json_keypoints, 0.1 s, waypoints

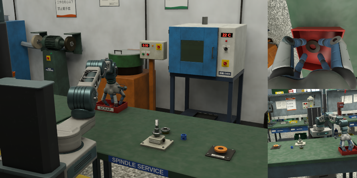R 811 126 34, 24 4 -97, -60 79 -11, 60, tips 0 -39 157, 39 0 157, 0 40 158, -39 0 158. Base. Camera -1013 -762 678, 89 37 -26, 37 -93 -2
{"arm": {"points": [782.3, 121.2, 150.3, 834.7, 94.3, 38.4, 786.8, 157.6, 29.3], "thumb": [0.0, -39.1, 157.4], "index": [39.1, 0.0, 157.2], "middle": [0.0, 39.7, 157.6], "ring": [-39.3, 0.0, 157.7]}, "base": [0.0, 0.0, 0.000]}

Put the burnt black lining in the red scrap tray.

{"arm": {"points": [778.4, 116.4, 176.2, 835.9, 82.7, 65.2, 777.8, 159.5, 54.1], "thumb": [0.0, -48.1, 157.3], "index": [47.5, 0.0, 157.1], "middle": [0.0, 48.1, 157.4], "ring": [-48.8, 0.0, 157.6]}}
